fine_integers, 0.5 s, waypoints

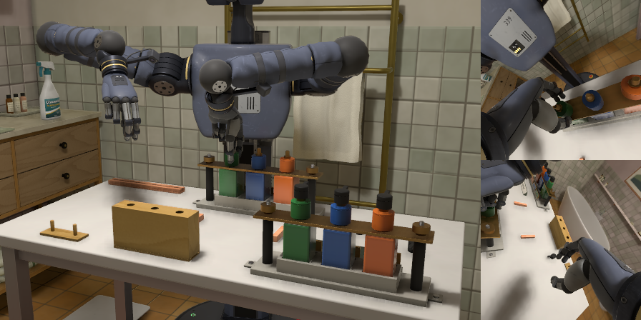R 471 -210 1043, 0 0 -100, 86 51 0, 39, tips 15 20 124, 24 73 125, 6 74 126, -10 41 66, -22 39 60. L 409 25 983, 0 1 -100, 100 -4 0, 41, tips 15 -19 125, 24 -74 125, 6 -75 125, -10 -41 63, -22 -40 57. Base. Camera 1655 211 1277, -96 -13 -24, -13 99 0
47112,-21003,104280,15553,27247,32,3859,1459,1974,12410,2404,7308,12534,598,7358,12578,-987,4055,6559,-2150,3892,5973,40870,2484,98341,-22647,-21701,-71,4052,1539,-1891,12451,2394,-7417,12515,633,-7468,12518,-960,-4107,6269,-2187,-3984,5730,0,0,0

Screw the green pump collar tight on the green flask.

47105,-21064,104268,15554,27248,36,3896,1475,1982,12412,2403,7327,12537,600,7404,12574,-992,4034,6592,-2113,3905,5919,40892,2409,98322,-22645,-21725,-46,2792,1538,-2695,12451,2394,-6617,12515,635,-6669,12518,-961,-3995,6576,-2065,-3949,5971,-3,0,2
